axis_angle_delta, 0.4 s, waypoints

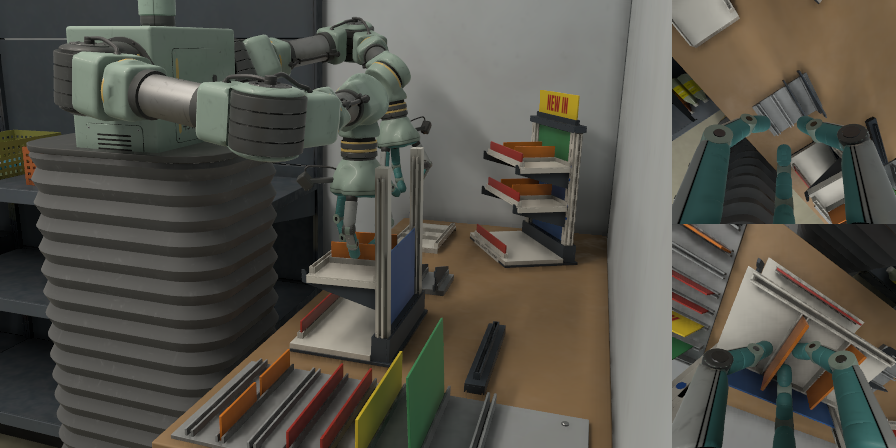R 425 -38 928, 2 -2 -100, -2 100 -2, 25, tips 0 -23 146, 16 10 146, -16 10 146. L 405 319 959, 18 0 -98, 98 0 18, 36, tips 0 26 146, 23 -13 146, -22 -13 147. Base. Camera 784 -1091 1260, -34 90 -25, 93 36 0

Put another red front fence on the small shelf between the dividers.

right position: -0.1 0.0 0.5; gripper: 3.6; thumb: 0.0 -0.3 0.1; index: 0.6 0.3 0.0; middle: -0.7 0.3 0.1
left position: 0.0 0.0 0.0; rotation: 0.99 -0.10 0.06 0.1; gripper: 3.6; index: 0.0 0.0 0.0; middle: 0.0 0.0 0.0
base: 0.0 0.0 0.0
